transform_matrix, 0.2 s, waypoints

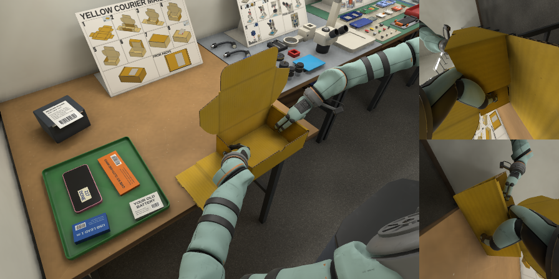R 518 -115 25, 36 15 -92, -9 99 12, 13, tips 14 33 102, 18 59 105, 3 58 105. L 523 109 38, 83 -1 -55, 0 100 -1, 0, tips 11 -33 103, 18 -42 105, 3 -42 104. Base. Camera 117 458 647, 57 -40 -72, -57 -82 0
right matrix: -0.927 -0.087 0.364 0.518 -0.035 0.988 0.147 -0.115 -0.373 0.124 -0.920 0.025; gripper: 0.013; thumb: 0.014 0.033 0.102; index: 0.018 0.059 0.105; middle: 0.003 0.058 0.105
left matrix: -0.555 0.003 0.832 0.523 -0.004 1.000 -0.006 0.109 -0.832 -0.007 -0.555 0.038; gripper: 0.000; thumb: 0.011 -0.033 0.103; index: 0.018 -0.042 0.105; middle: 0.003 -0.042 0.104
base: 0.000 0.000 0.000

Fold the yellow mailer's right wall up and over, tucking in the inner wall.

right matrix: -0.926 -0.082 0.367 0.519 -0.029 0.989 0.147 -0.116 -0.375 0.125 -0.918 0.024; gripper: 0.001; thumb: 0.016 0.055 0.090; index: 0.017 0.042 0.100; middle: 0.004 0.045 0.101
left matrix: -0.542 0.003 0.840 0.524 0.001 1.000 -0.003 0.111 -0.840 -0.001 -0.542 0.032; thumb: 0.016 -0.067 0.082; index: 0.014 -0.016 0.090; middle: 0.005 -0.028 0.094
